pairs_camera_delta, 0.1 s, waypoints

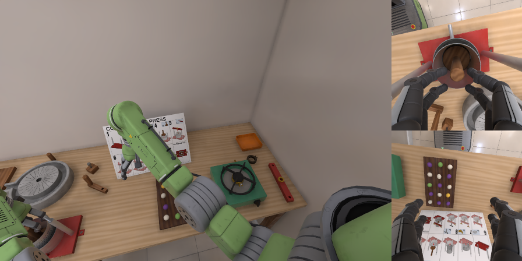R -200 142 653, -1 72 69, -94 23 -25, 126, tips 18 -72 147, 18 72 146, -18 73 147, -18 -72 147. L -626 359 651, -2 73 69, -100 -1 -2, 36, tips 19 26 147, 18 -26 146, -18 -25 146, -18 25 146. Base. Camera 846, 0 -72 -69

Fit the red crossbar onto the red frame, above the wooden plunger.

R: position x=+102 y=-1 z=+25 rotation rx=+0.0 ry=+0.1 rz=-0.2 grip=-16 thumb thumb_x=+0 thumb_y=+8 thumb_z=+0 index index_x=+0 index_y=-11 index_z=+0 middle middle_x=+0 middle_y=-11 middle_z=-1 ring ring_x=+0 ring_y=+10 ring_z=+0 | L: position x=+1 y=-31 z=-30 rotation rx=+0.0 ry=-0.1 rz=+0.0 thumb thumb_x=+0 thumb_y=+0 thumb_z=+0 index index_x=+0 index_y=-1 index_z=+0 middle middle_x=+0 middle_y=+0 middle_z=+0 ring ring_x=+0 ring_y=+0 ring_z=+0 | base forward=+0 left=+0 turn_left=+0.0
